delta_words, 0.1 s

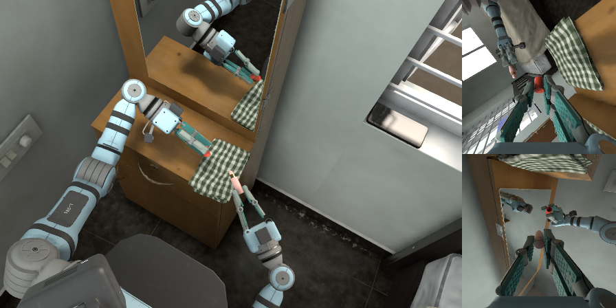R 87 1096 385, -45 -22 87, -89 11 -43, 17. L -20 1100 522, 78 41 -46, -4 78 62, 17. Camera 1226, 5 91 41, 100 -5 0

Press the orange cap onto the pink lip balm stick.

R left 1 away 1 tipaway 0 close 16 L right 17 up 14 near 8 tipnear 9 tipright 3 close 17
